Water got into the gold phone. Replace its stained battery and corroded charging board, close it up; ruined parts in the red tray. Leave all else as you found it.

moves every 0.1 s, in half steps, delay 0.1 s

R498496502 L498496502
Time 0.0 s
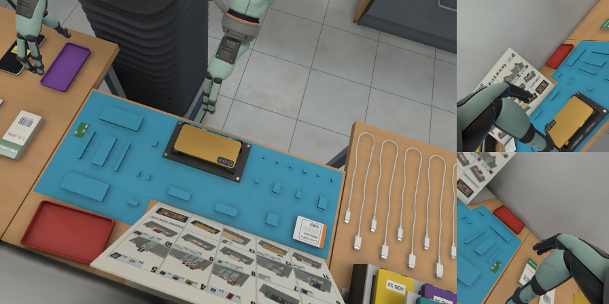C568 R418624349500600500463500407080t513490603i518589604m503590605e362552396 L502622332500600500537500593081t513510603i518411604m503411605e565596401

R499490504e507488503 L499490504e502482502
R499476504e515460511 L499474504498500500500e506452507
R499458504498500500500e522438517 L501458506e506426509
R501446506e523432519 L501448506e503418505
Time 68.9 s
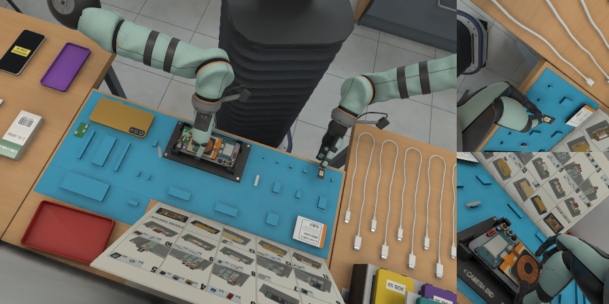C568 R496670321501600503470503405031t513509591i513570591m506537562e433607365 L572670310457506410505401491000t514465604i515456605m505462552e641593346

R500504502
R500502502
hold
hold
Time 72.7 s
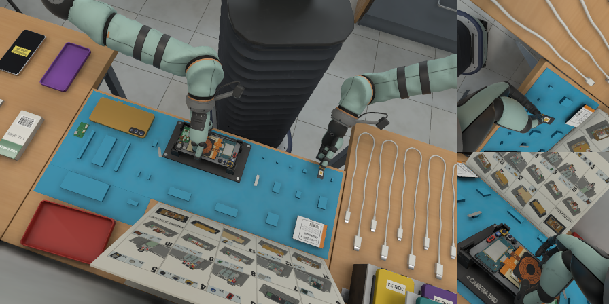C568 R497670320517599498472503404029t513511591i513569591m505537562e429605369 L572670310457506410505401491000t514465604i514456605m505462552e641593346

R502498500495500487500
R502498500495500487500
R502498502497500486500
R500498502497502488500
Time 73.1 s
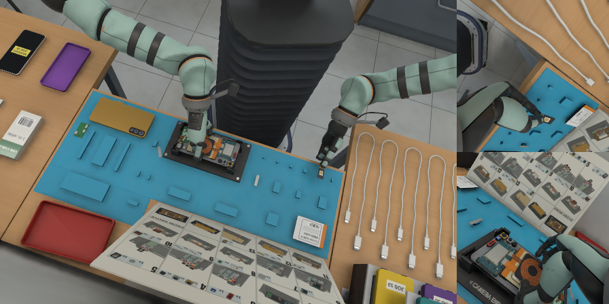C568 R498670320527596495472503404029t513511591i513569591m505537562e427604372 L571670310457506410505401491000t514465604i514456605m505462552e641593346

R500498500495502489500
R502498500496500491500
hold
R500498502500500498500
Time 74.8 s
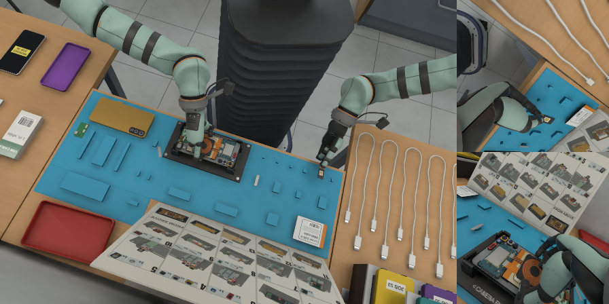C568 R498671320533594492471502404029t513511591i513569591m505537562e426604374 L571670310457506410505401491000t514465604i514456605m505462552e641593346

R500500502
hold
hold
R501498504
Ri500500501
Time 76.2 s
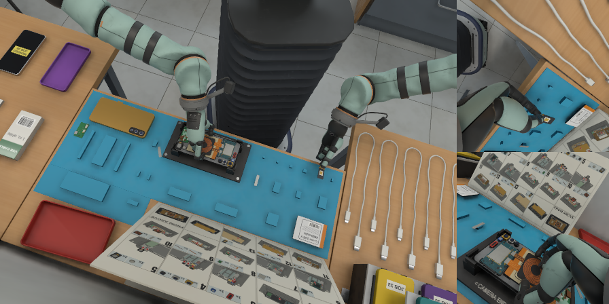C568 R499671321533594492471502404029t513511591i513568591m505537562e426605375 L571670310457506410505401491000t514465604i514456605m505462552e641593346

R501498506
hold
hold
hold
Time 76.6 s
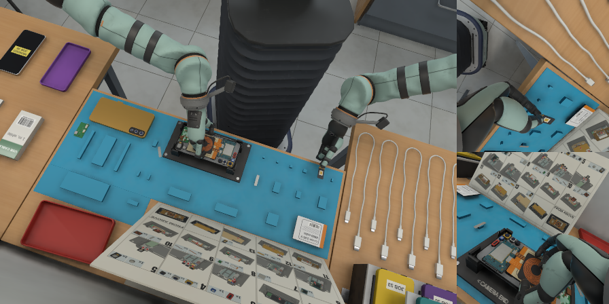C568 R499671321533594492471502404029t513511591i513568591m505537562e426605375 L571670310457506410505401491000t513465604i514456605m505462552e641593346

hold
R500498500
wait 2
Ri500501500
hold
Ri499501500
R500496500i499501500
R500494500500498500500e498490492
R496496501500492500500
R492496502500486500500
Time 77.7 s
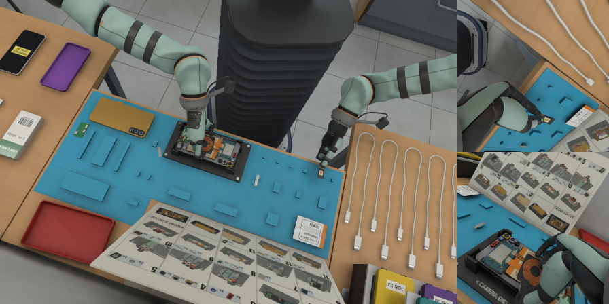C568 R498671321533594492472502404029t513511591i513568591m505537562e426604374 L571670310457506410505401491000t513465604i514456605m505462552e641593346

R495496503500488500500
R497498505
hold
R500500502
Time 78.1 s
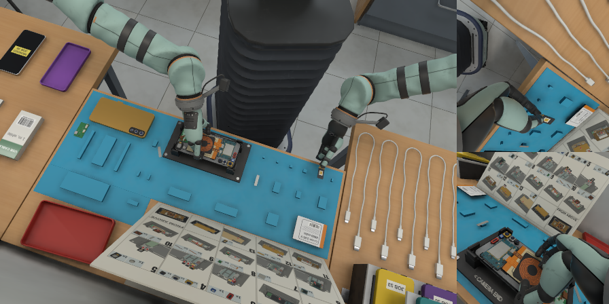C568 R497671321534594495479502402029t513511591i513569591m505537562e424601374 L571670310457506410505401491000t513465604i514456605m505462552e640593347

hold
R500498502
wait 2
R500498502498500500500
R500500502496502501500
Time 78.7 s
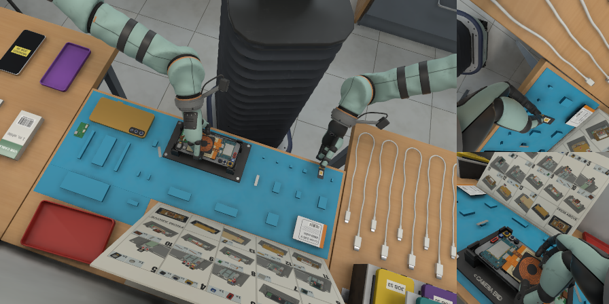C568 R497671321534594494479501402029t513511591i513568591m505537562e424601374 L572670310457506410505401491000t513465604i514456605m505462552e640593347

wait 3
Rt500503500i500498500
Ri500497500
Rt500506499i501494499m500500497
Rt500508499i501492499
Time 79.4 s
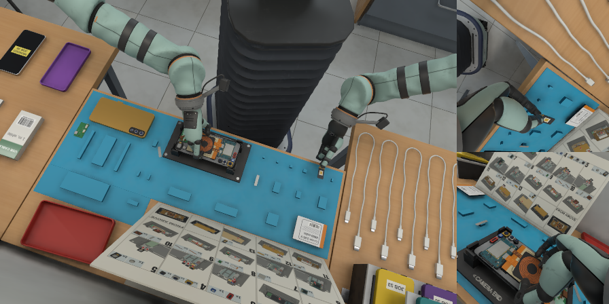C568 R497671321533594493478500402027t513512590i513567591m505537562e424601375 L571670310457506410505401491000t513465604i514456605m505462552e640593346

hold
Rm500500497 Lt502492498
hold
Rm500500497
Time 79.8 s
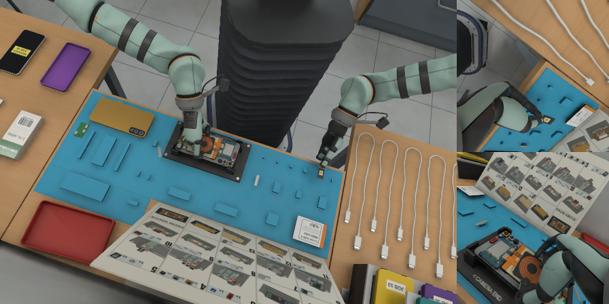C568 R497671321533594493478500402026t513513591i513567591m505537558e424601375 L572670310457506410505401491000t514466604i514456605m505462552e640593347

hold
Ri501493498m500500497
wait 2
R502498502m500501498
R502496502
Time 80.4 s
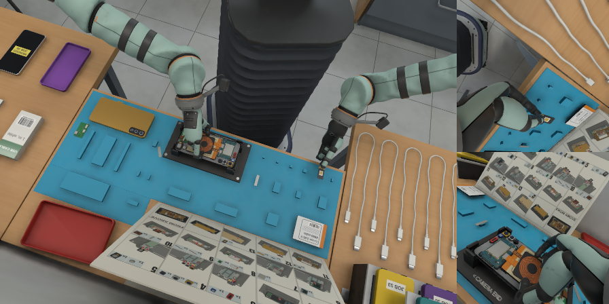C568 R497671321533594493478500402027t513513591i513567591m506537553e424601375 L571670310457506410505401491000t514466604i514456605m505462552e640593347

hold
R500494502
hold
R500494502i501492498
R500494502500502500500
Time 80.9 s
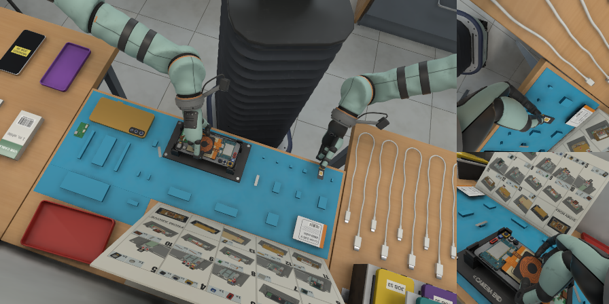C568 R497671321533594493478500402027t513513591i513567591m506538553e424601375 L571670310457506410505401491000t514466604i514456605m505462552e641593346

R500496502500504500500
R500496502500506500500
hold
R502498500498504500500
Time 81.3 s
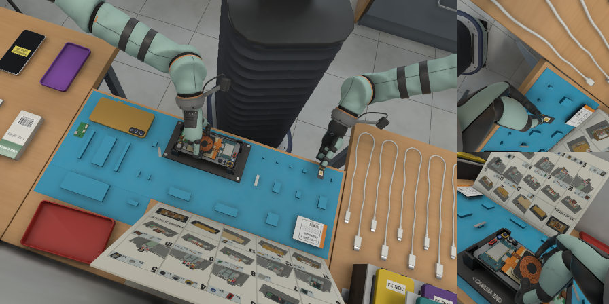C568 R497670321533594492475501403026t513513591i513567591m506538553e424602375 L571670310457506410505401491000t514466604i514456605m505462552e641593346

R502498500498506500500
R502498502500506500500
R502498502500506500500
R500498500500506500500
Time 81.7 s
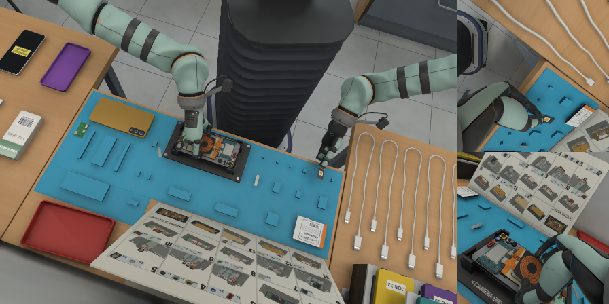C568 R497670321533594490472500404026t513513591i513567591m506538553e425604375 L571670310457506410505401491000t514466604i514456605m505462552e640593347

R500498500500504500500
hold
R502498502500502500500
hold
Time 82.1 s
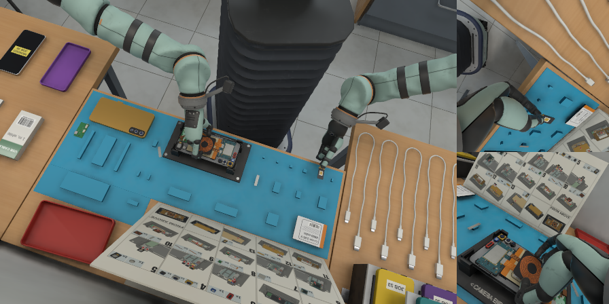C568 R497670320532594490469500405026t513513591i513567591m506538553e426604375 L571670310457506410505401491000t514466604i514456605m505462552e640593347

hold
R500496502501500506500
R500496502503498512500
R502498502503498514500
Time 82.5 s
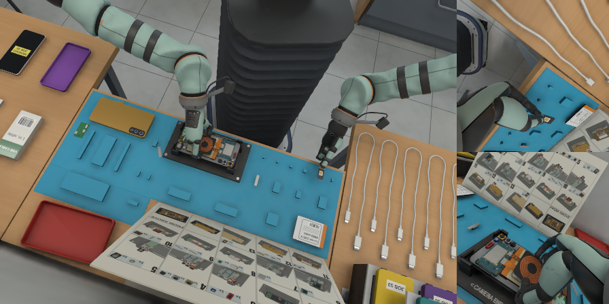C568 R497670320529595490469500405025t513514591i513565591m506538553e426605374 L571670310457506410505401491000t514466604i514456605m505462552e640593347

R502498502505500513500t501506499i501496499
R502498502505500515500t500496501i499504502m500499507e514506478
R502498502503500514500i499505502
hold
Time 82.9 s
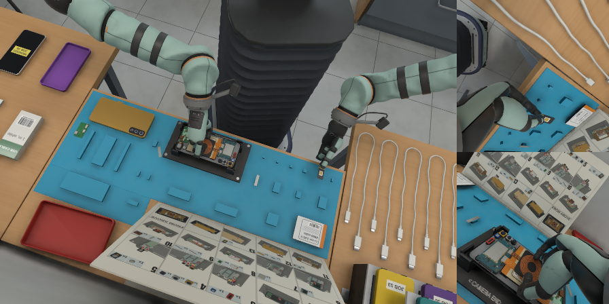C568 R497671320519598494469500405018t514519590i514561591m506537556e429607371 L571670310457506410505401491000t514466604i514456605m505462552e641593346

R500496502m500500505
Ri500501500
R500496502500500498500t499495500i499505500
R500494502499500496500
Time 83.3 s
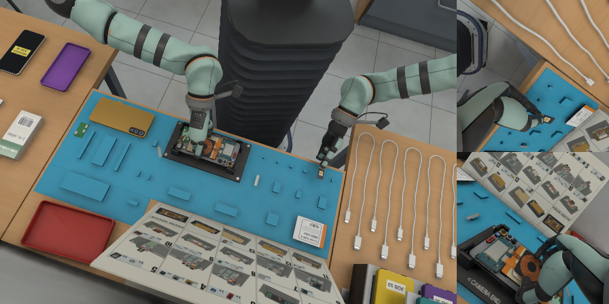C568 R497671321518598494469500405023t513515591i513564591m506536562e429607371 L571670310457506410505401491000t514466604i514456605m505462552e641593346

R500494500501500494500
R498496498500500490500i500501500
R498498498499500486500
R498498498499498486500
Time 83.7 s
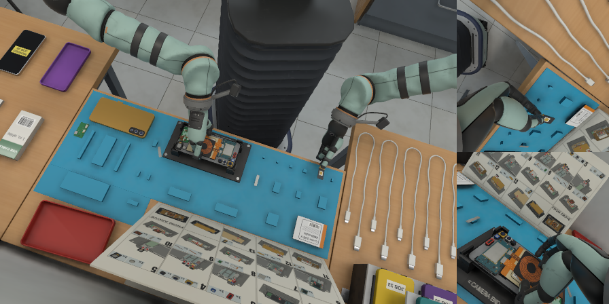C568 R497670320524597494469502405029t513510591i513568591m506537563e427605372 L572670310457506410505401491000t514466604i514456605m505462552e641593346

R498498500499498488500
R496498499499500488500
hold
R500496500499500496500
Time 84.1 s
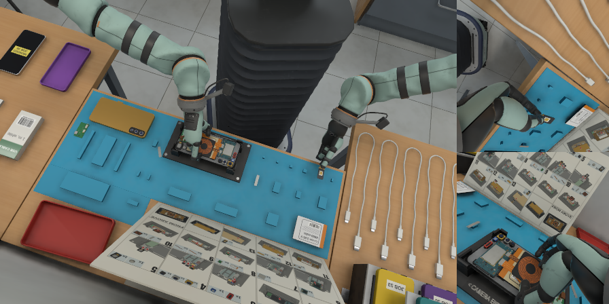C568 R496670320532594494470504405029t512510591i513568592m506537563e425603374 L571670310457506410505401491000t514466604i514456605m505462552e641593346

hold
hold
R501500504
hold
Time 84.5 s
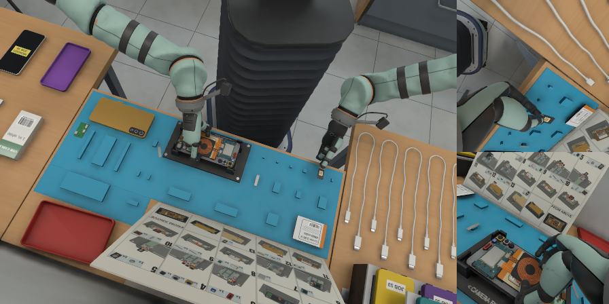C568 R496670319534594494470504405029t512510591i513568592m506537563e425602374 L571670310457506410505401491000t514466604i514456605m505462552e641593346

R502500502
R503500503 Lt501491496
hold
R501498506
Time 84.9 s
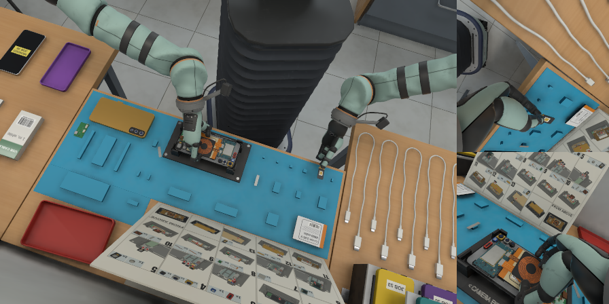C568 R497671320534594494470504405029t512510591i513568592m506537563e425603374 L571670310457506410505401491000t514465604i514456605m505462552e641593346

R501498506
R503496505
R504496507
R502498508
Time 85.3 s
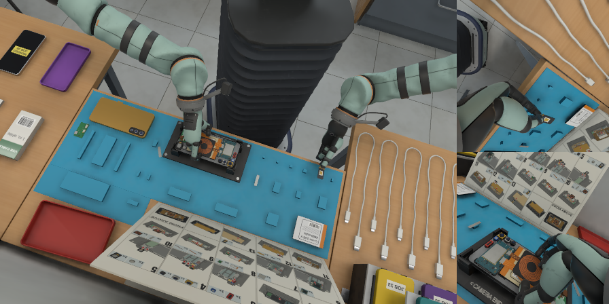C568 R497671320534594494470504405030t512510591i513570592m506537563e425603375 L571670310457506410505401491000t514465604i514456605m505462552e641593346

R502498508i500497499
R504498507i500496499
Ri500495499
R501498506i500493499
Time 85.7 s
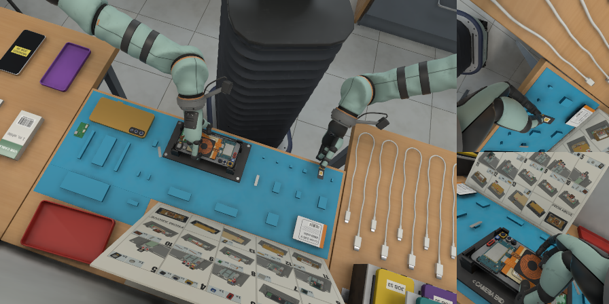C568 R497671321534594494470504405031t512510591i512572592m506537563e425603375 L571670310457506410505401491000t514465604i514456605m505462552e641593346

Ri501493499
Ri501492499
Ri501491499
hold
Ri501490498
R501498504i501489498
R500496500
R500496498i501489498
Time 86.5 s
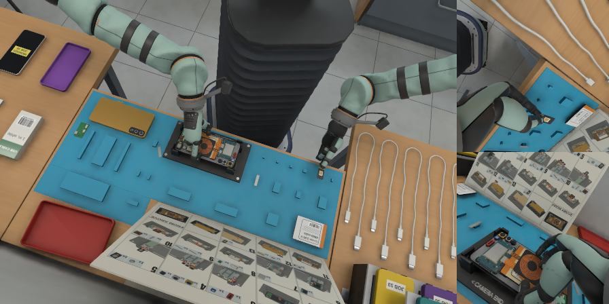C568 R497671320534594494470504405030t512510591i513570592m506537563e425603375 L571670310457506410505401491000t514465604i514456605m505462552e641593347

R500498498
hold
R503496503
Ri500494498
hold
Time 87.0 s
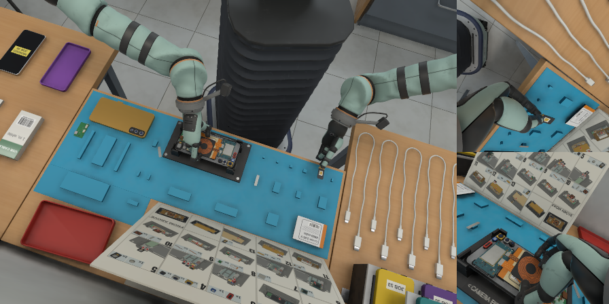C568 R496671319534594494470504405028t512510591i513566591m506537563e425603375 L571670310457506410505401491000t514465604i514456605m505462552e641593347

R504494507
Ri500495498
R502496508i500499500
R501498506i499501500
Ri499501500
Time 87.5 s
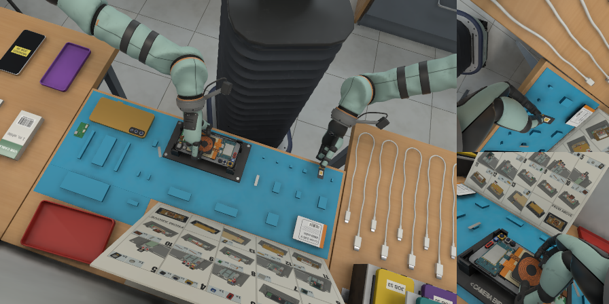C568 R497671320534594494470504405028t512510591i513565591m506537563e425603375 L571670310457506410505401491000t514465604i514456605m505462552e641593347

Ri499501500
Ri499501500
Ri499502500
hold
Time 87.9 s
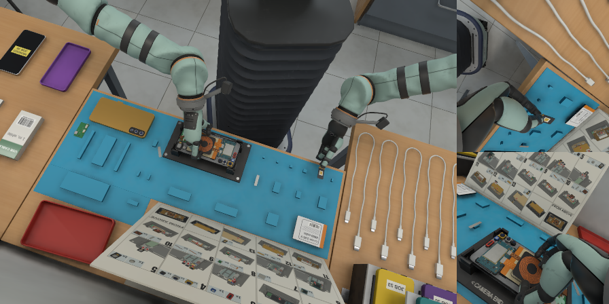C568 R497671321534594494470505405029t512510591i513566591m506537563e425603375 L571670310457506410505401491000t514465604i514456605m505462552e641593346

hold
R501498504
R503498505
R503496505
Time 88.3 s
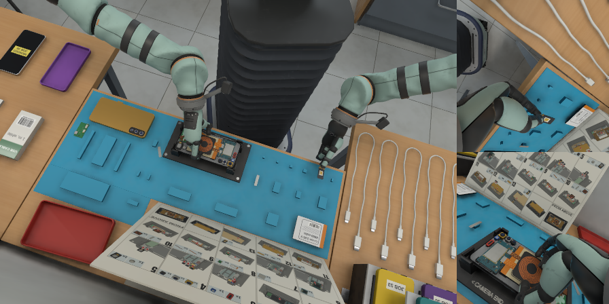C568 R497671321534594494470505405030t512510591i513568591m506537563e425603375 L571670310457506410505401491000t514465604i514456605m505462552e641593346

R501496506i500500501
hold
hold
hold
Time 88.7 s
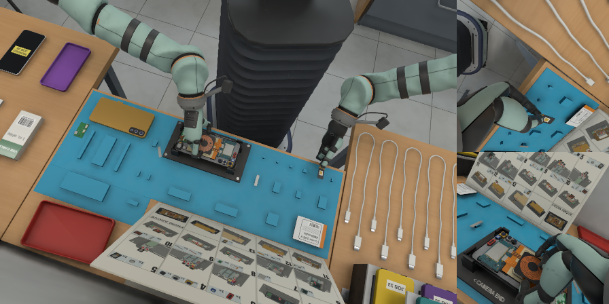C568 R497671321534594494470504405030t512510591i513568592m506537563e425603375 L571670310457506410505401491000t514465604i514456605m505462552e641593346

hold
Rt500499500i500502500
hold
hold
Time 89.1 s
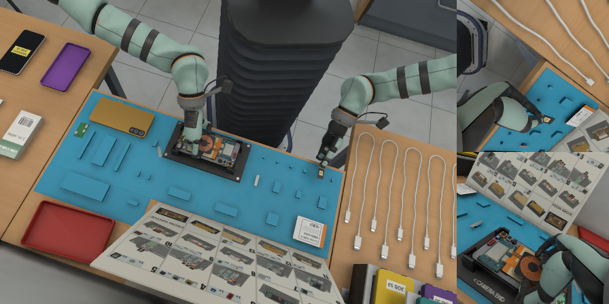C568 R497671321534594494470504405031t513509591i513569592m506537563e425603375 L571670310457506410505401491000t514465604i514456605m505462552e641593346

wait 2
R502498500
hold
R500496500
hold
R500498500
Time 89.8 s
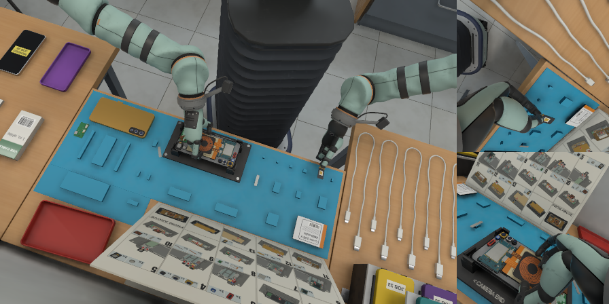C568 R497671321534594494470504405031t513509591i513570592m506537563e425603375 L571670310457506410505401491000t514465604i514456605m505462552e641593346

hold
hold
R500496502501500504500
R500494502502500508500e503498487
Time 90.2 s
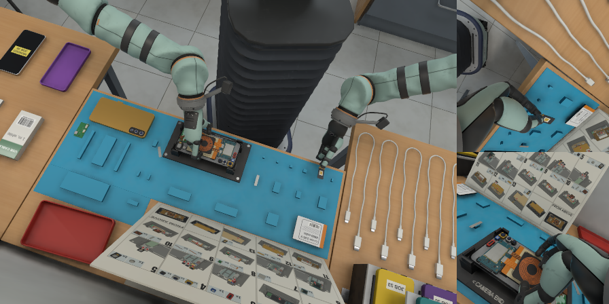C568 R497671321534594494470504405031t513509591i513570592m506537563e425603375 L571670310457506410505401491000t514465604i514456605m505462552e641593346

R502494502503498512500e507500484
R502496502502498516500
R503496503502498518500
R501498504502498518500
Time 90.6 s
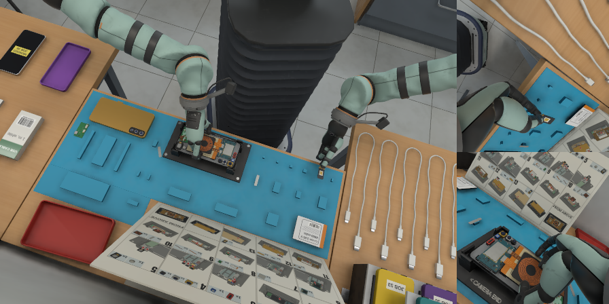C568 R497671321524597495471503404031t513509591i513570592m506537563e427605372 L571670310457506410505401491000t514465604i514456605m505462552e641593346

R500498502502498518500
R500496502502498518500
R502496502504498520500
R502498502504498520500e516508478
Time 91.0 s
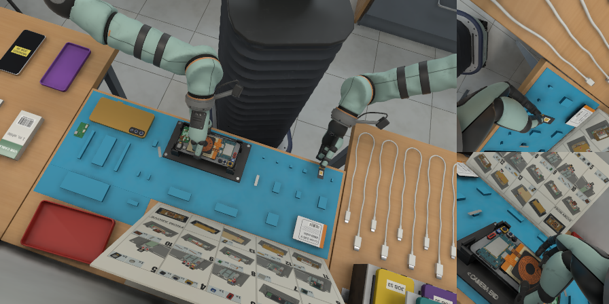C568 R496671321512599497472501404031t513509591i513570592m506537563e430607370 L571670310457506410505401491000t514465604i514456605m505462552e641593346

R502498502502498516500
R500498502501498512500
R500498502
R500500502
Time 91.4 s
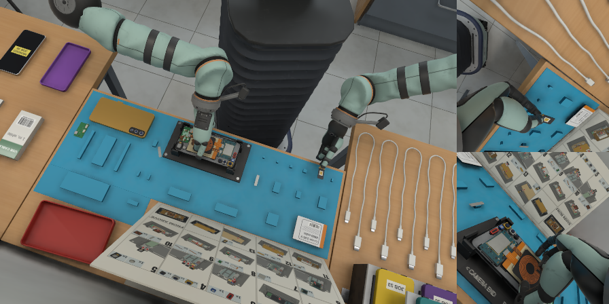C568 R496671321500600499474499404031t513509591i513570592m506537563e433609367 L572670310457506410505401491000t514465604i514456605m505462552e641593346

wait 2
R500498502
hold
Rt500503500i500497500
R500498500t501505500i501495500
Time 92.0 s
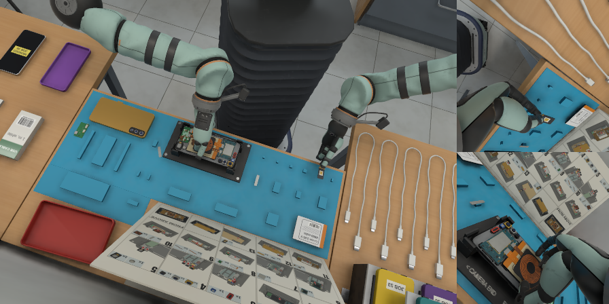C568 R496671321500600499474499404031t512509591i513570592m506537563e433609367 L572670310457506410505401491000t514465604i514456605m505462552e641593346

Ri500495500
Ri500499500
Rt500503499i500498499m500500498
Rm500500497
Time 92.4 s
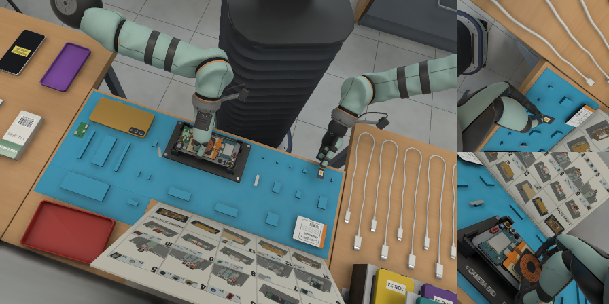C568 R496671321500600499474499404027t513512591i513567592m506537562e433609367 L572670310457506410505401491000t514465604i514456605m505462552e641593346

Rt500504499i500497499
Rm500500497
Rm500500497
hold
hold
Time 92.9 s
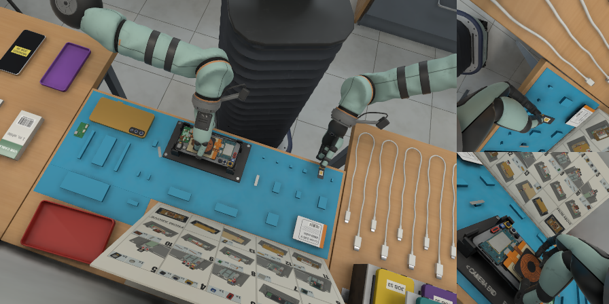C568 R496671321500600499474499404027t513512591i513567591m506537557e433609367 L572670310457506410505401491000t514465604i514456605m505462552e641593346

Rm500500498
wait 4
R500496500
R500494500
R500492500
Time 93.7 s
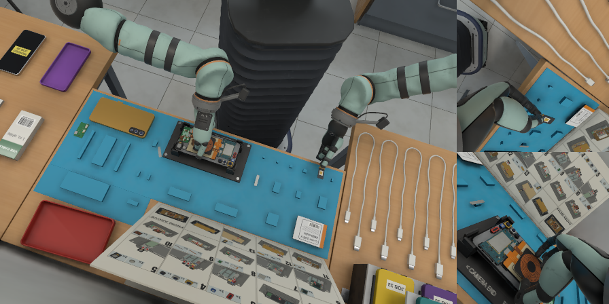C568 R496671321500600499474499404027t513512591i513567591m506537556e433609367 L572670310457506410505401491000t514465604i514456605m505462552e641593346

R500492500
R500490502
R501488504i500497500
Rt500503500i500497500
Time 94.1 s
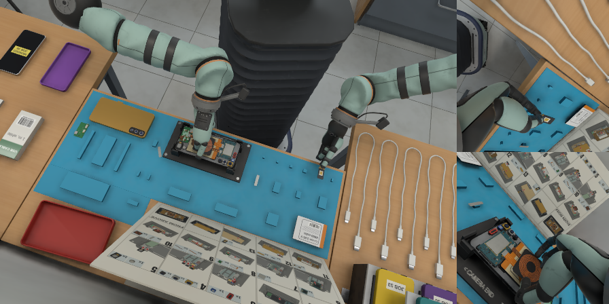C568 R496670321500600499474499404024t513515590i513565591m506537556e433608367 L571670310457506410505401491000t514465604i514456605m505462552e641593346

Ri500498500
Rt500499500i500500501m500500507
Ri500501500m500499506
Ri500501500m500500505
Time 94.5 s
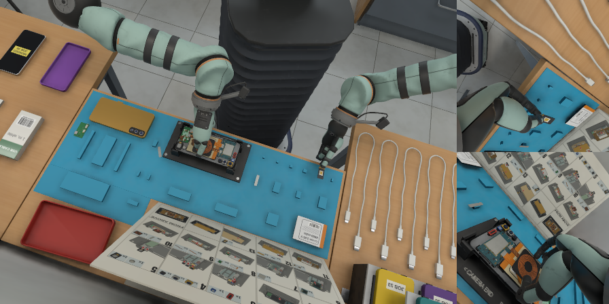C568 R496669321500600499474499404021t513516590i513563591m506536559e433608367 L572670310457506410505401491000t514465604i514456605m505462552e641593346

hold
R500492500502500500500
R500486498504502499500
R499482496504504499500
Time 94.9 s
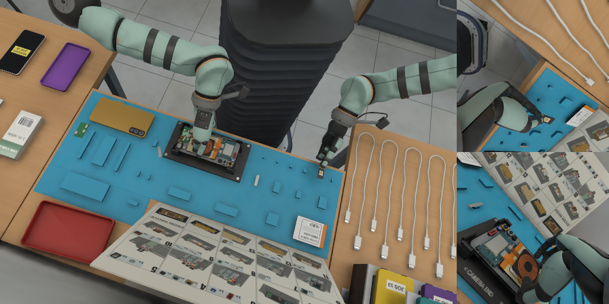C568 R496669321500600500473500404023t513515590i513564591m506536562e432608366 L572670310457506410505401491000t514465604i514456605m505462552e641593346

R499480494504504499500
R499486496504502499500
hold
hold
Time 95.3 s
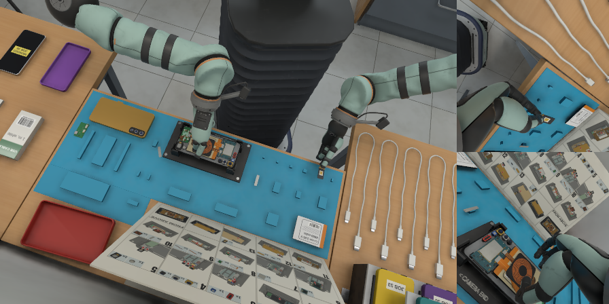C568 R496666320501600503471504404023t513515590i514564591m506536562e432607365 L572670310457506410505401491000t514465604i514456605m505462552e641593346

hold
Rt500499502i499502503
Rt501495508i499508509
Rt503487513i499517513
R500496502t498480511i500521509
Rt500481506i501515503
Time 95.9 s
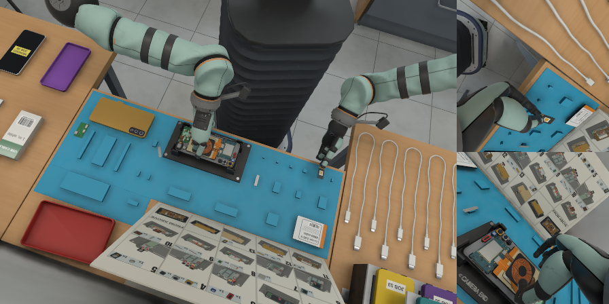C568 R496666320501600503471504404038t515506601i512578603m506536562e432606365 L572670310457506410505401491000t514465604i514456605m505462552e641593346

Rt499488501
hold
Rt499498499
Rt499501500i500499500
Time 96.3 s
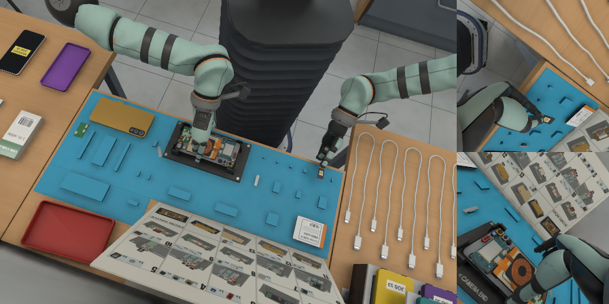C568 R496666320501600503471504404058t514491604i513587605m506536562e432606365 L572670310457506410505401491000t514465604i514456605m505462552e641593346

R500498502t499507501i500493501
Rt500513501i500489501
Rt500514501i500491500
Rt500511500
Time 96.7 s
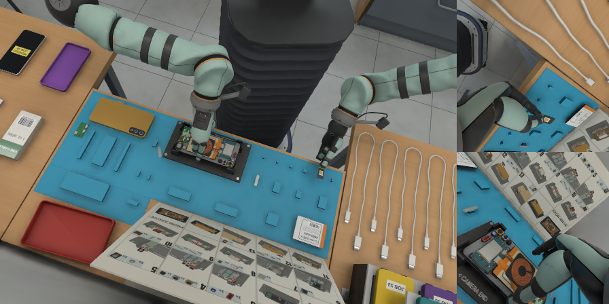C568 R496666320501600503471504404048t513497605i513579607m506536562e432606365 L572670310457506410505401491000t514465604i514456605m505462552e641593346

Rt500511500i500494499
Rt500504499i500491499 Lt501492497
Rt500503500i500496500
Rt500503500i500496500
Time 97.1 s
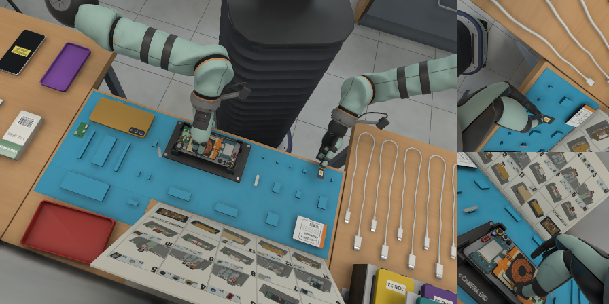C568 R496666320501600503471504404029t513510604i513568605m506536562e432606365 L572670310457506410505401491000t514465604i514456605m505462552e641593346

Rt500505500i500495500
Rt500499500i500499500
Rt500501500i500497500
Ri500501500
